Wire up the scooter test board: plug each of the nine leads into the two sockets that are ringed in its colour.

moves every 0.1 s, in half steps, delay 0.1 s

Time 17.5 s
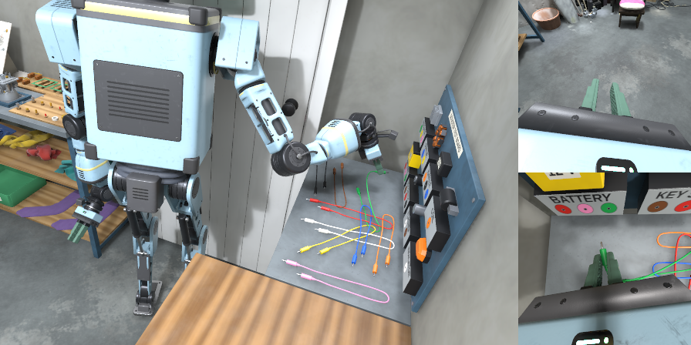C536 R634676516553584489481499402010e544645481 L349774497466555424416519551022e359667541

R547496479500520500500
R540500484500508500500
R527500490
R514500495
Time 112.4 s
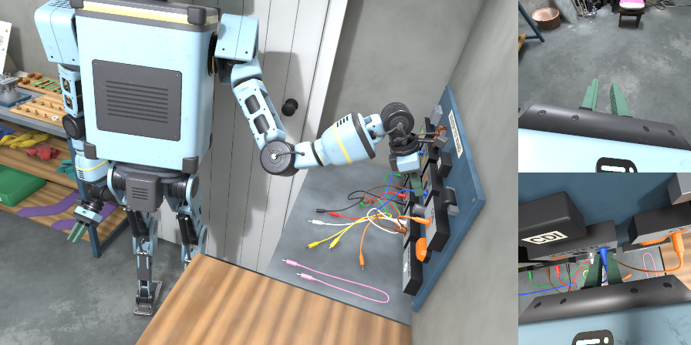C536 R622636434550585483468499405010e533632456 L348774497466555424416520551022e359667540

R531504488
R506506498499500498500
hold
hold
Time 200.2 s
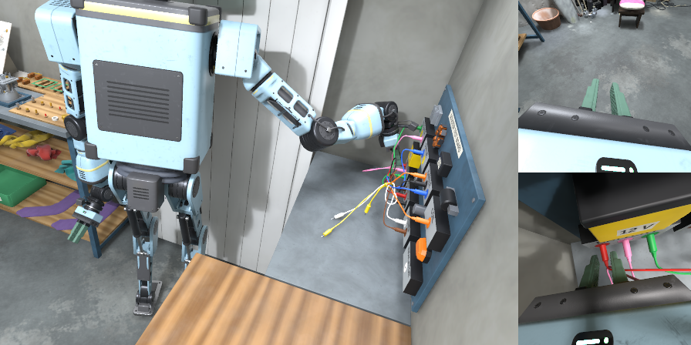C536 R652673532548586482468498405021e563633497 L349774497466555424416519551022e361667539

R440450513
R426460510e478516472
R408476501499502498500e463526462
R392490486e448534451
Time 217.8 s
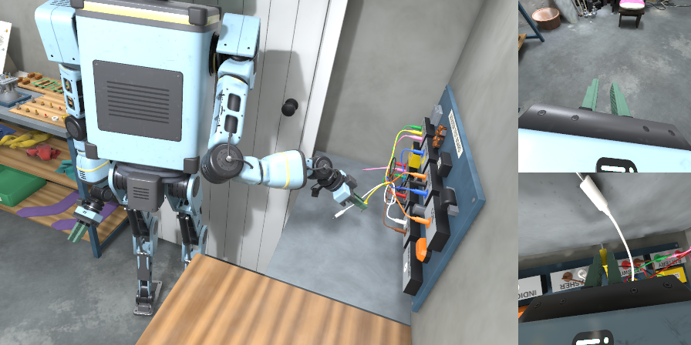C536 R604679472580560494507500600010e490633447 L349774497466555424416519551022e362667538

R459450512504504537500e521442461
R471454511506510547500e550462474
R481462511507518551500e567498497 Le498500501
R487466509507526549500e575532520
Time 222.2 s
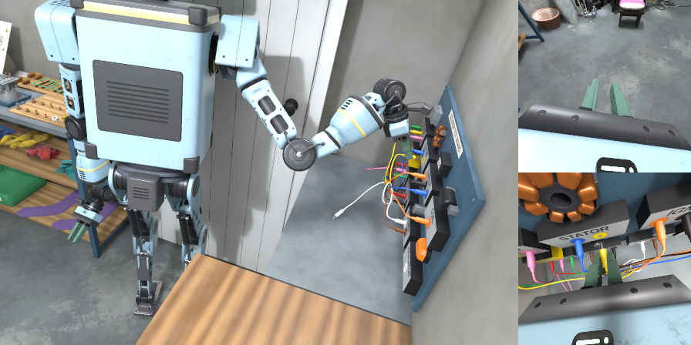C536 R632636479550584481467499405010e547637471 L349774497466555424416519551022e362667538

R500500500
hold
hold
R502500499500498500500
hold
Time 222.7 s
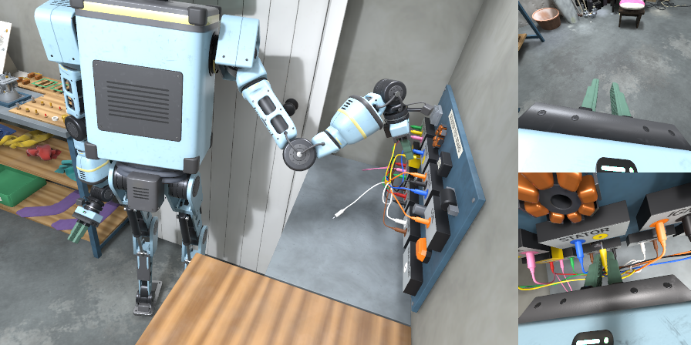C536 R632636479551584481468499405010e546637471 L349774497466555424416519551022e362667538

R506500498
R508500497
R508498497
R508498497
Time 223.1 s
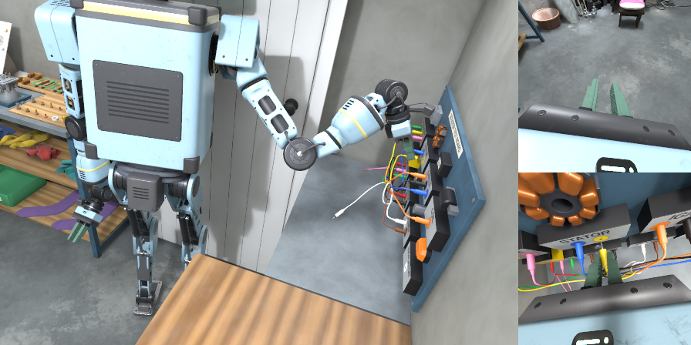C536 R633636479551584482468499405010e547636471 L349774497466555424416519551022e362667538

R509500499
R508500497
R506500498
hold
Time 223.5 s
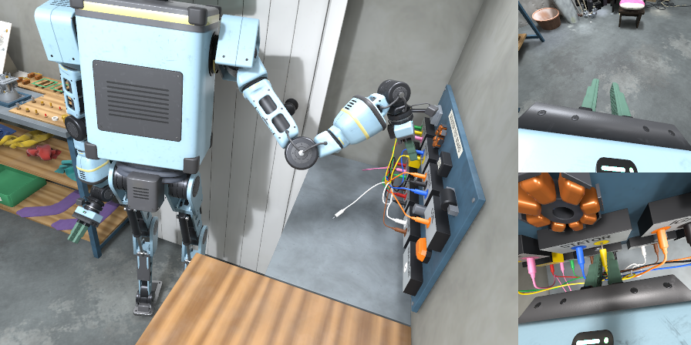C536 R635636478550584482468499405010e548635472 L349774497466555424416519551022e362667538

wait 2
R506500498499500498500
R510500498
R514500495
R517500496
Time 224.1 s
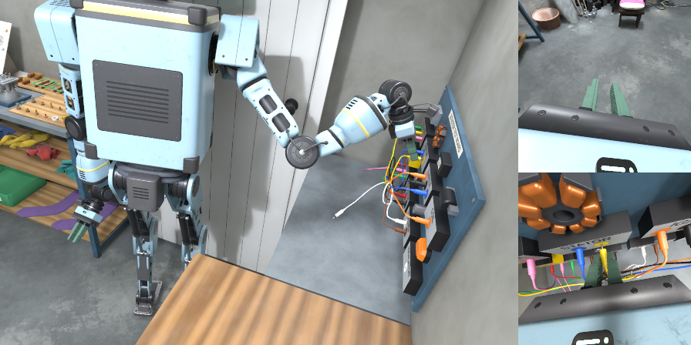C536 R636636478550585482468498405010e549635472 L349774497466555424416519551022e362667538

R517500496
R518500495
R523500494
R526500492
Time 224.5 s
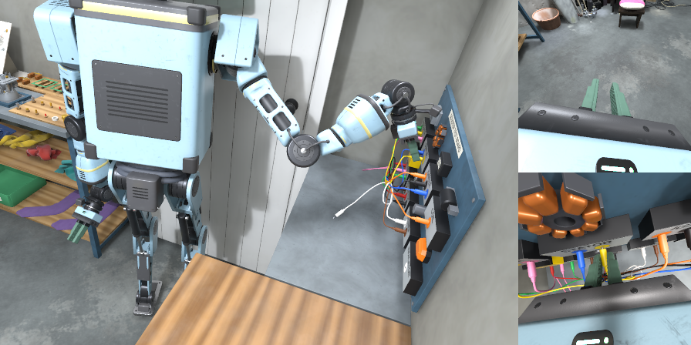C536 R637636478549585482468498405010e550634472 L348774497466555424416519551022e362667538

R526500492
R526502492499500496500
R506504498500500500500
hold
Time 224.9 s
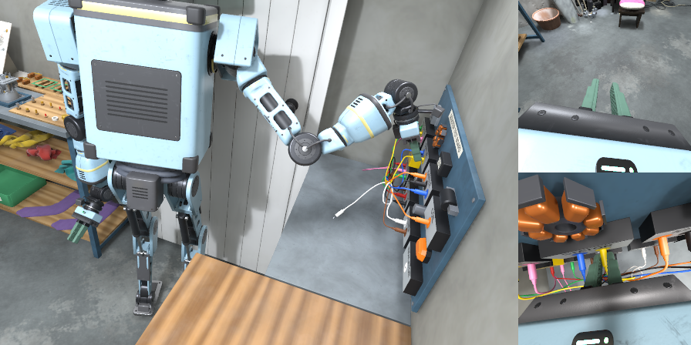C536 R638636477548586483468498405010e551633472 L348775497466555424416520551022e362667538

hold
hold
hold
R502504499
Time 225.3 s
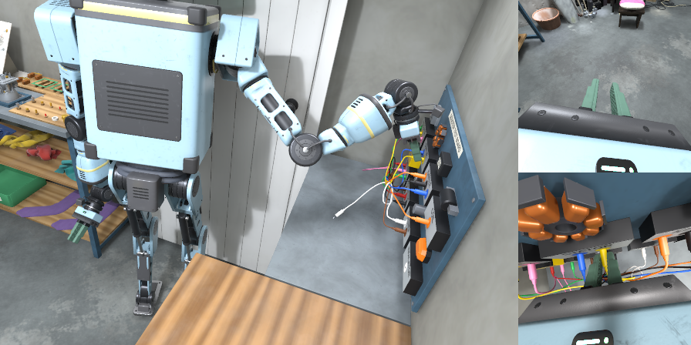C536 R638636477548586482468498405010e551633472 L349774497466555424416519551022e362667538

R497504500
hold
hold
R497504500501500502511
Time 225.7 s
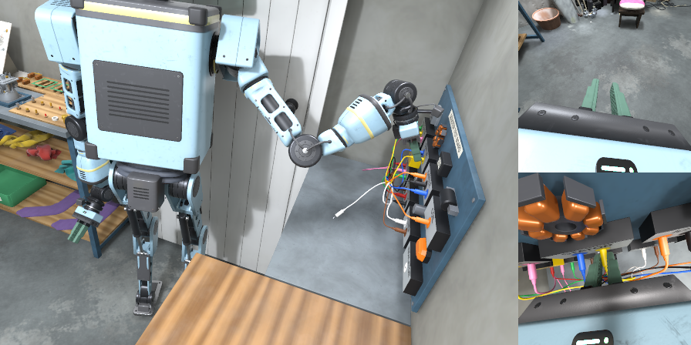C536 R638636477549585482469498405010e550634472 L349774497466555424416519551022e362667538

hold
hold
hold
R498498501
R491488504
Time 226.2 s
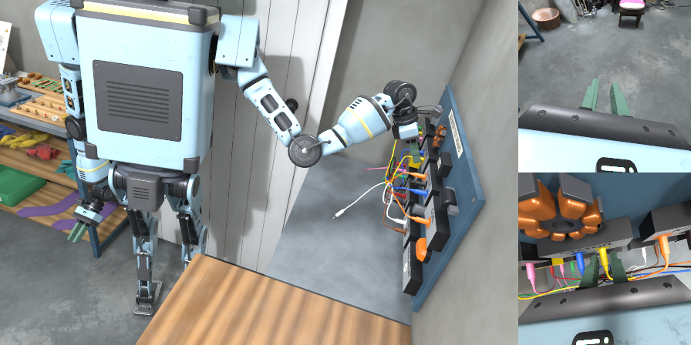C536 R637637477548586483469498405021e550634472 L349774497466555424416519551022e362667538

R476474507499500498500
R448468510498500494500
R419472510496500491500e456524480
R400496507497500492500e428518450
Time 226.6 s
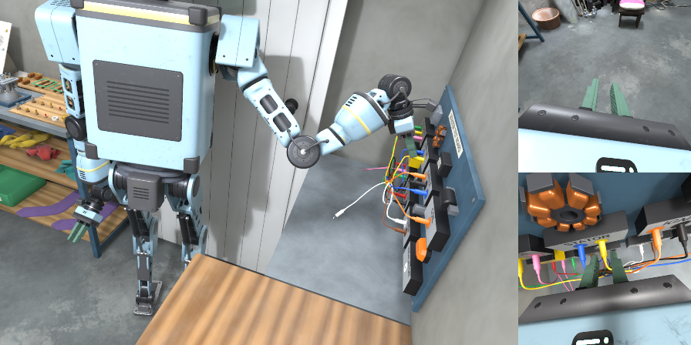C536 R629631479551584482469498405021e545637470 L349774497466555424416519551022e362667538

R390526504e401504423
R392554496502500506500e390486414
R398570491505500514513e390474421
R408582487510500525500e407472441
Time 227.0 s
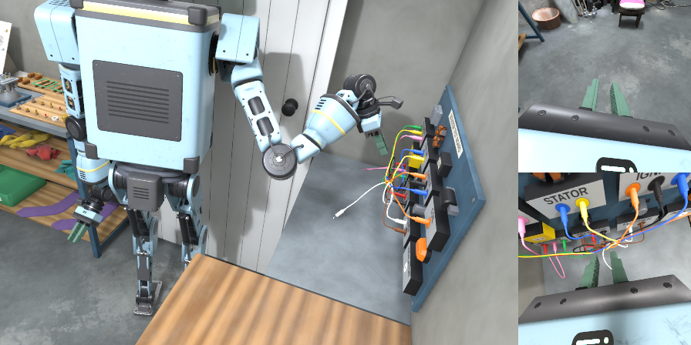C536 R606638479551584481468498405021e523635453 L349774497466555424416519551022e362667538

R417586483513500535500e428478460
R436580482514502541500e457492481
R452570485516508540500e484488487
R468558489515528531500e500488493
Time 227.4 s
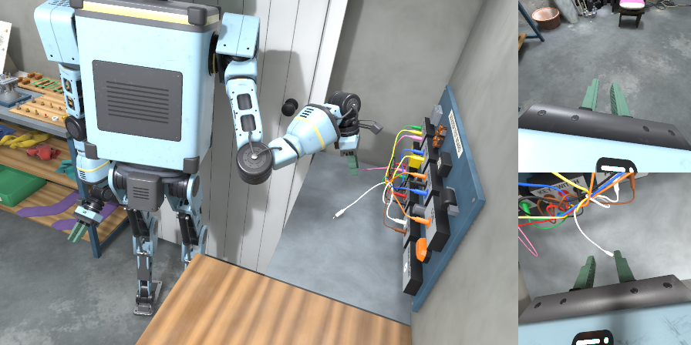C536 R590655476527596489467498406034e512632447 L349774497466555424416519551022e363667538

R480548492509552520500e508494497
R489540495506566513500e511500502
R492536496505572507500e510498500
R498534497502576503500e510502503
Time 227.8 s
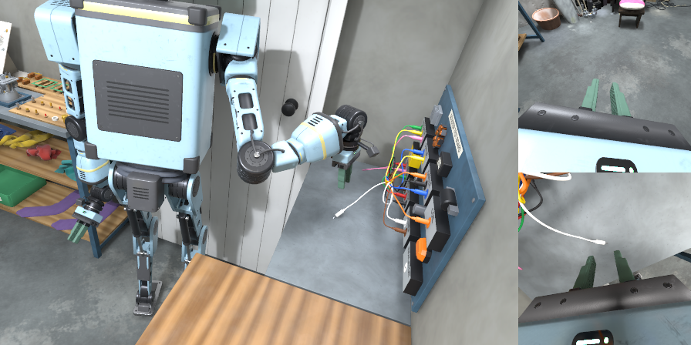C536 R585666474509599489433498426034e514631447 L349774497466555424416519551022e363667538

R502532496502578499500e513502505
R503530498499576498500e516506508 Le497500502
R504530499497576500500e519506509
R507532500494576499500e525500507
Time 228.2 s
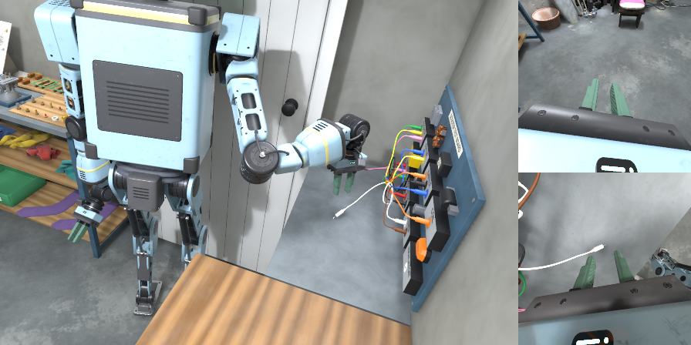C536 R585673473502599485403498475034e517632449 L349774497466555424416519551022e363667538

R510534500493576497500e527502510 Le497500502
R512538499493572500500e530500511
R512540499494562502500e526508516
R510538500496542501500
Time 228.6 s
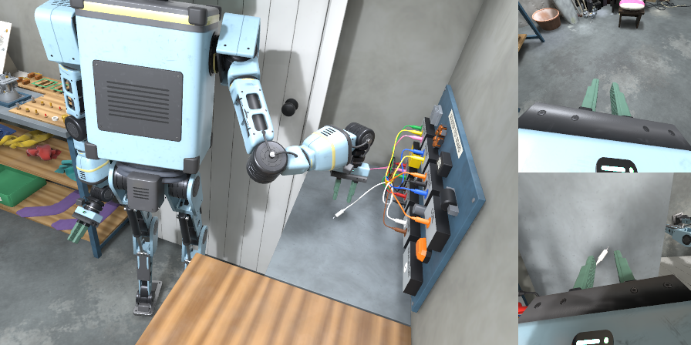C536 R588681473492598481405498530034e524633452 L349774497466555424416519551022e362667538

R506534501497522500500
R503520500
R502506499500502500500
hold
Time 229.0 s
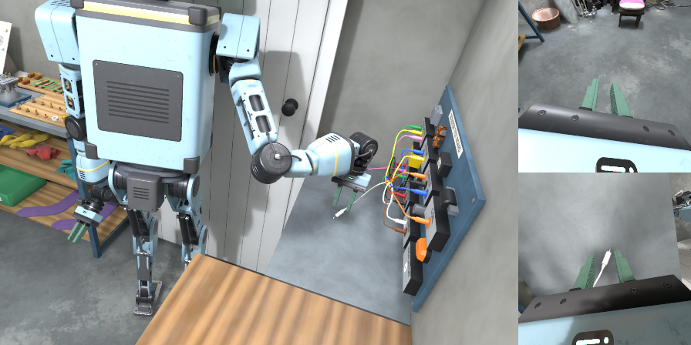C536 R589686473489597480410499544034e525635454 L349774497466555424416519551022e362667538

hold
R500504503502510496494
R499510506505520489500
R499514506506530484500
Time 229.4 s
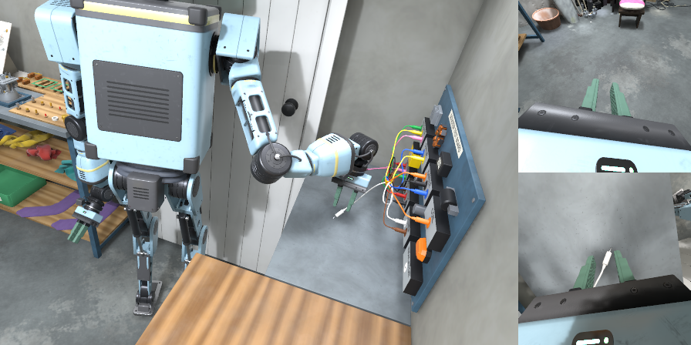C536 R589687474490598482413500549028e523637455 L349774497466555424416519551022e362667538

R499514506506536481500
R500512503505534482500
R502512503503530483500
R503516505501522487500
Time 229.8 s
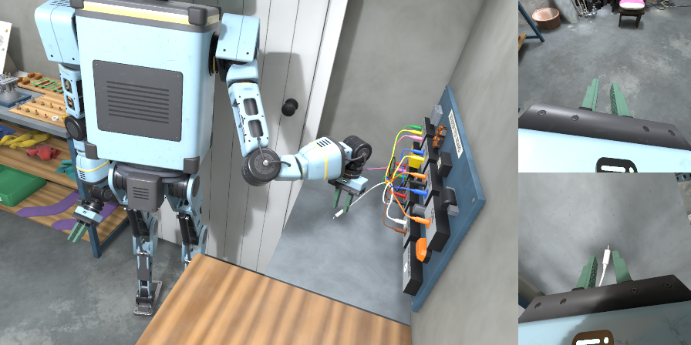C536 R589690474500599487428509569028e516643458 L349774497466555424416519551022e362667538

R505520507501512492500
R507522507e502504506
R509520506500502500500
hold
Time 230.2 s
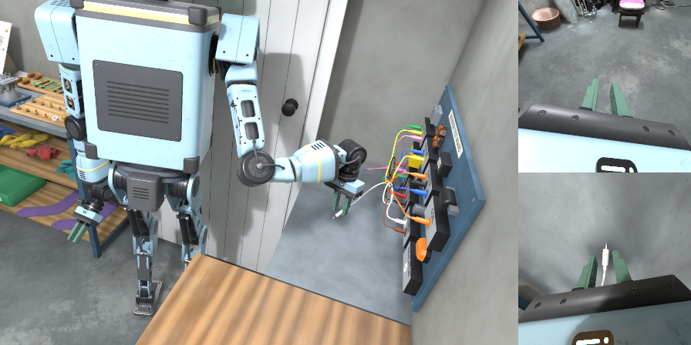C536 R590694476504599488434512575028e516645460 L349774497466555424416519551022e363667538

R501504502500500500472
hold
hold
hold
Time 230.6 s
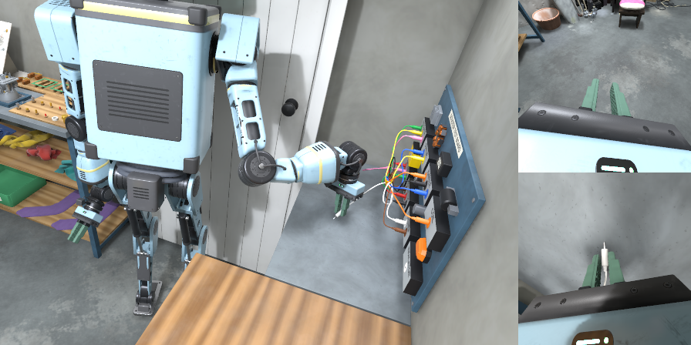C536 R590695476503599488435512575011e516645460 L349774497466555424416519551022e363667538

hold
hold
R497484492
R495468482
R490456458
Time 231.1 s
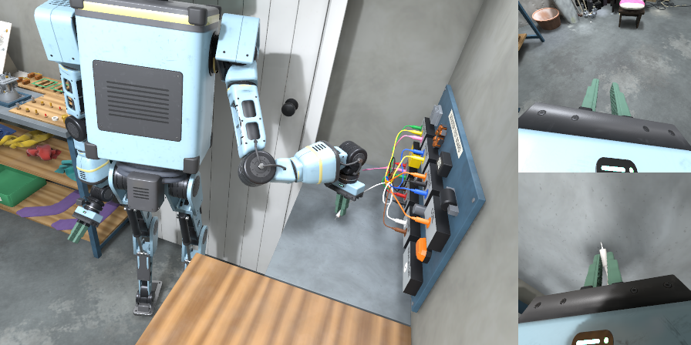C536 R590693475504599488435512575010e515644459 L349774497466555424416519551022e363667538

R488450438500498500500
R486454422500490500500
R487464416501482502500
R490474424501466502500e476454458
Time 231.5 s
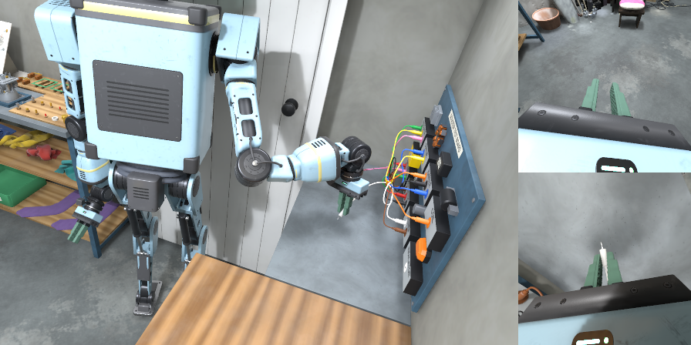C536 R588683461504599488431512571010e510637451 L349774497466555424416519551022e363667538

R492482433500450503500
R491486443498444504500
R493490449496444505500
R495492455493442507500
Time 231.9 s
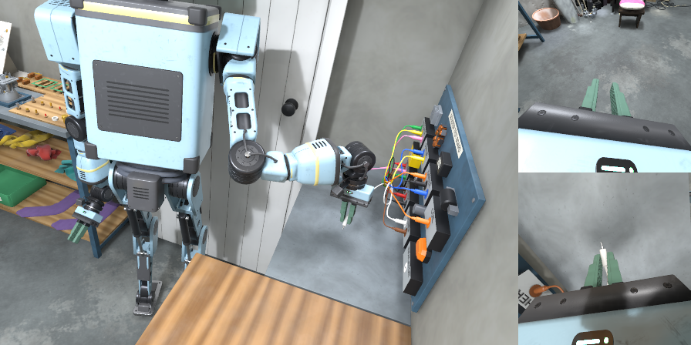C536 R586679447505599490410509542010e506627443 L349774497466555424416519551022e363667538

R494492457490442507500e493484490
R496494459487444506500e490496497
R495496462486444505500e487500499
R496496463484446502500e483502500
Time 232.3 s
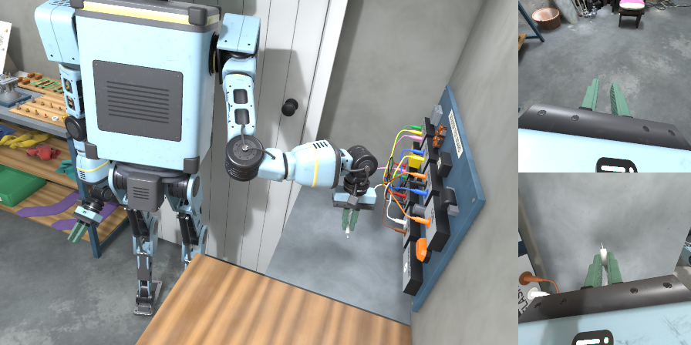C536 R585677438506599485400506500010e505625442 L349774497466555424416519551022e362667538

R497496465483450500500e479512505
R498496470484456499500e479512505
R498498472487460499500e480514507
R499498474489464498500e481506504
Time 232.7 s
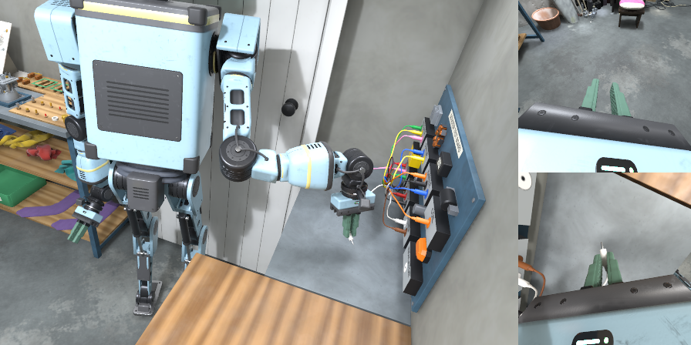C536 R584677430513597477407504464010e500627443 L349774497466555424416519551022e363667538

R500500476490468497500
R501498477489470495500
R502500479489470495500e481502501
R503500476489470495500e481514508
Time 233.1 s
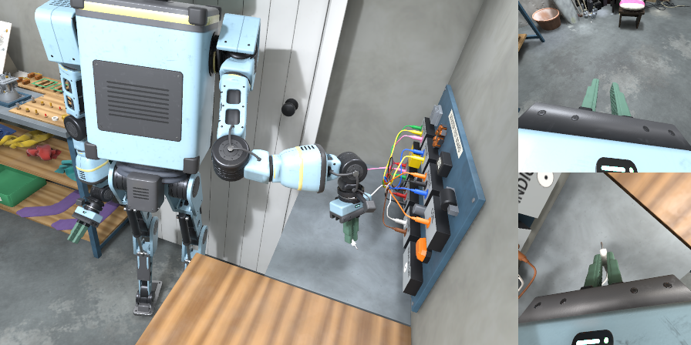C536 R584676425521594474419502442010e496626443 L349774497466555424416519551022e362667539

R504500478491472494500e482508505
R504500475491472494500
R506498474491472494500
R510498476493472493500
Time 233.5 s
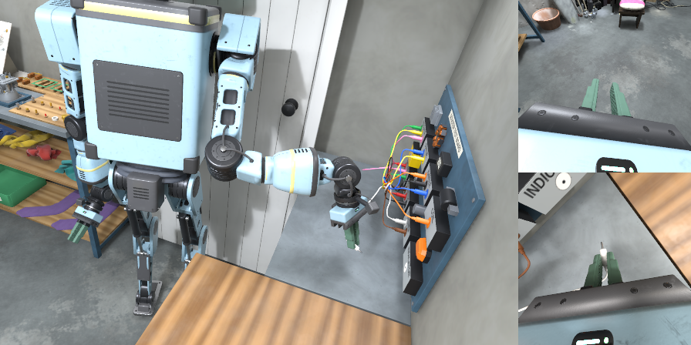C536 R585676420531592474434501425010e492626443 L349774497466555424416519551022e362667539

R513498476491472491500
R515498477491472491500
R521498478494472492500e501504502
R528498478494472492500e511518509
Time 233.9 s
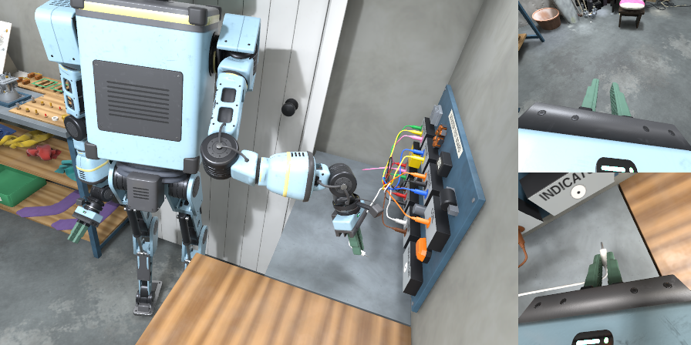C536 R589676415541588477451500413010e491625442 L349774497466555424416519551022e362667538

R535500480494476492500e521512505
R541500481495482493500e530500498
R545498480497488495500
R547498484498494497500
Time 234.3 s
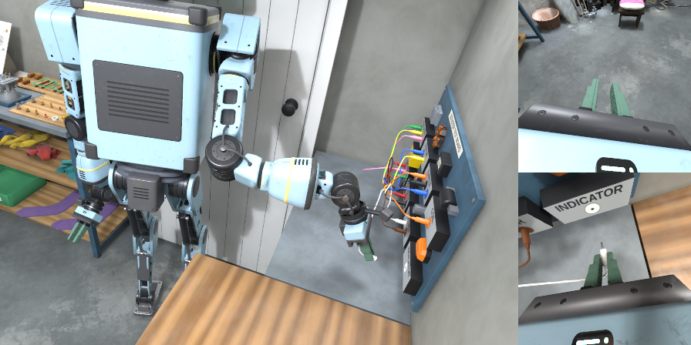C536 R597676411549585482466499406010e497626442 L349774497466555424416519551022e362667538

R544500486
R538500488
R529500492
hold
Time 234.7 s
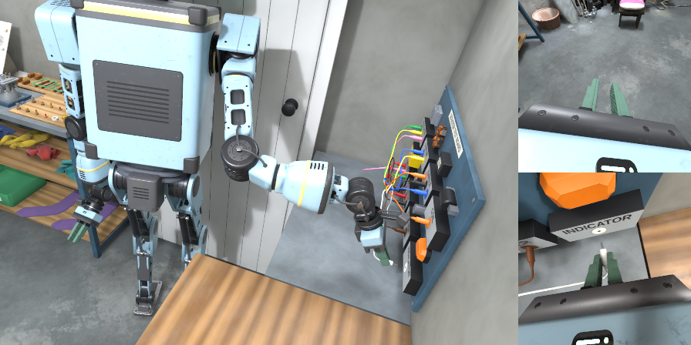C536 R606676408551584482468499405010e506625442 L349774497466555424416519551022e362667538

R502500499
hold
hold
R503500498
R508502497501498502500
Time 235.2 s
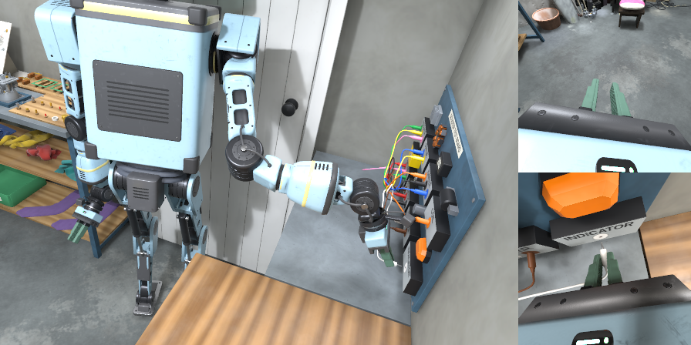C536 R607676408551584482467499405010e507625442 L349774497466555424416519551022e362667538

R509502496
R509500496
R509500496
R511500495
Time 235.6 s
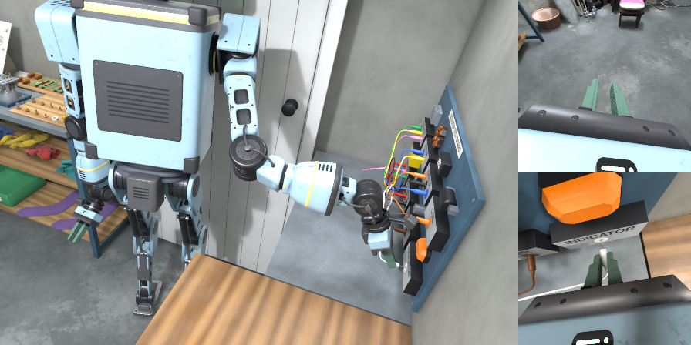C536 R609676407550585483468499405010e509624442 L349774497466555424416519551022e362667538

R511500495
R517500493
R515504494
R514502495
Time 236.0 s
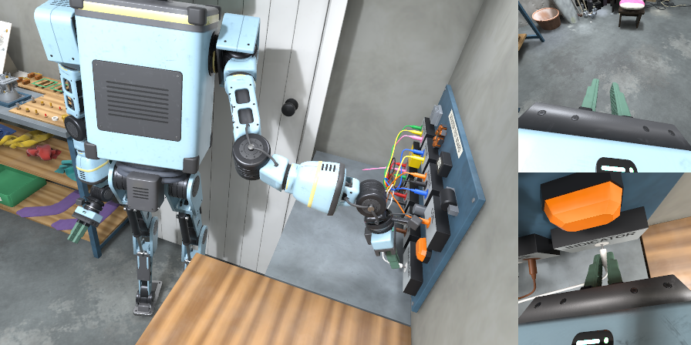C536 R611676406550585483468499405010e512624442 L349774497466555424416519551022e362667538

R514502495
R518502495
R521502492
R524502493
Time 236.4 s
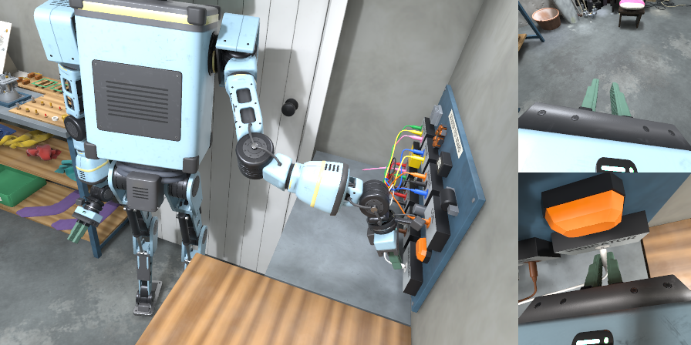C536 R612676406549585483468500405010e514623443 L348774497466555424416519551022e362667538

R502502499500500500500
hold
hold
hold
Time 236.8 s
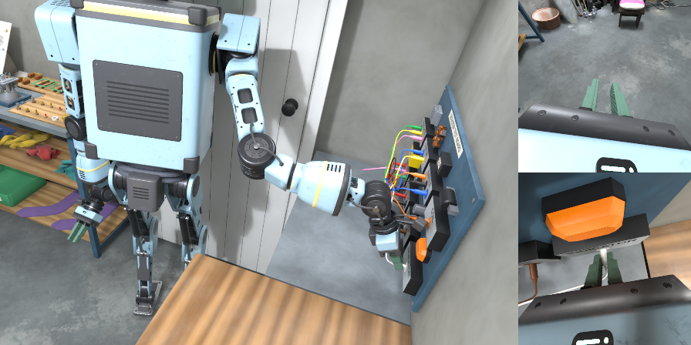C536 R612676406549586483468500405010e514623442 L349774497466555424416519551022e362667538

hold
R500502500
R496502501
R494502502
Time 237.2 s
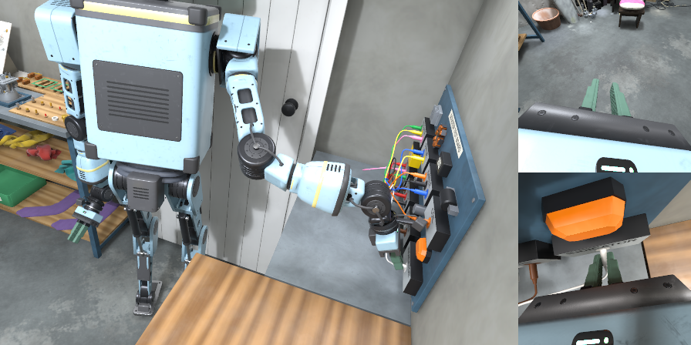C536 R612676406549585483468500405010e513623442 L349774497466555424416519551022e362667538

hold
hold
R498498501500500500500
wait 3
R500500500500500500500
hold
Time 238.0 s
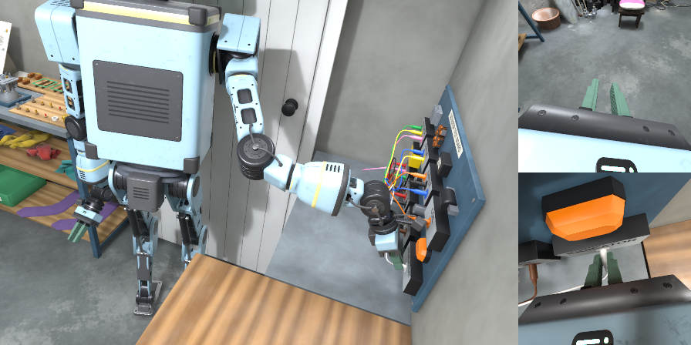C536 R612676406550585483468500405010e513623443 L349774497466555424416519551022e362667538

hold
hold
R500500500500500500512
hold
hold
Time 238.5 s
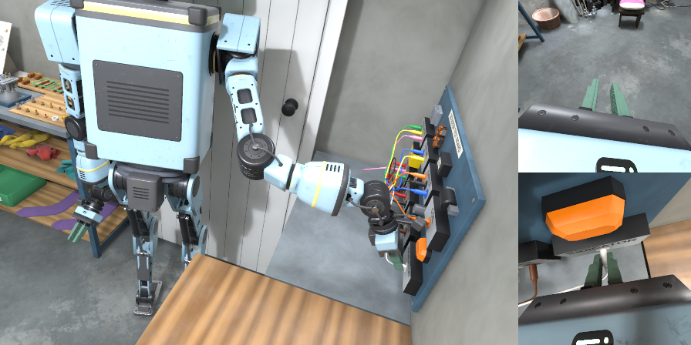C536 R612676406550585482467500405023e513623443 L349774497466555424416519551022e362667538

hold
R497496502
R486486505501498502500
R471472508
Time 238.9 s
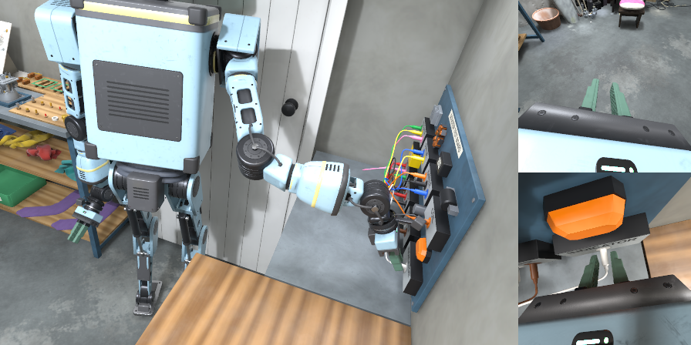C536 R611674406549585483468500405022e512623442 L349774497466555424416519551022e362667538

R453454513e451508496
R438442519e436512499
R425444526e424506500
R419450528500500503500e424512507 Le498500501
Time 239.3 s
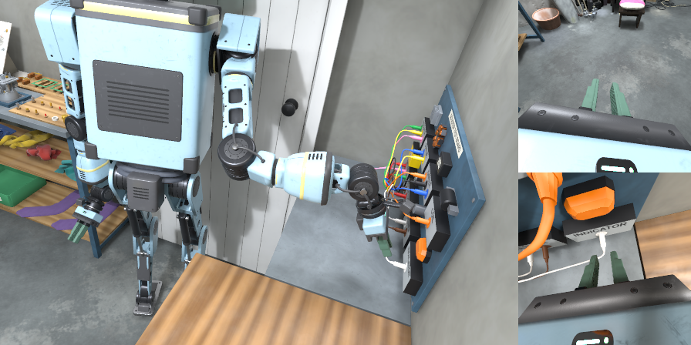C536 R598663410549585483468500405022e498624441 L349774497466555424416519551022e362667538

R415460528e422516514
R418472526e423512515
R436482521500500500500e444514518
R459490514e467520519
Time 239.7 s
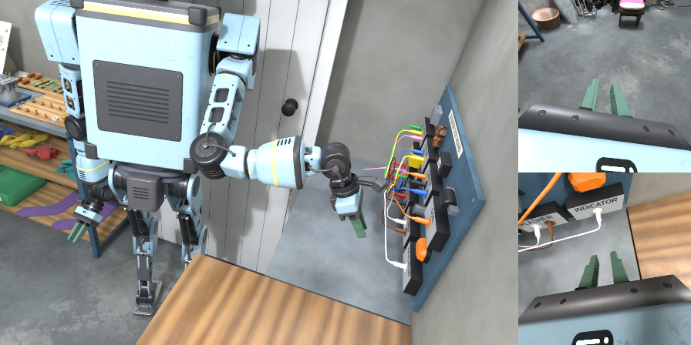C536 R581656416549586482468499405022e483627444 L349774497466555424416519551022e362667538

R481498508e489516512
hold
R500502500
hold
